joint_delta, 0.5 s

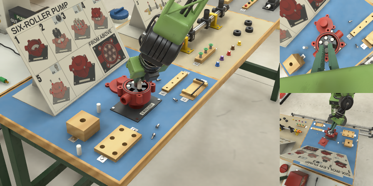R joints -14 28 128 -96 24 -45, 761 74 110, 51 -29 -81, -50 -86 0, 11. Torso joints 586. Camera 179 902 795, 46 -66 -59, -82 -58 1

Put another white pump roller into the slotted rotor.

R499504504481502521495
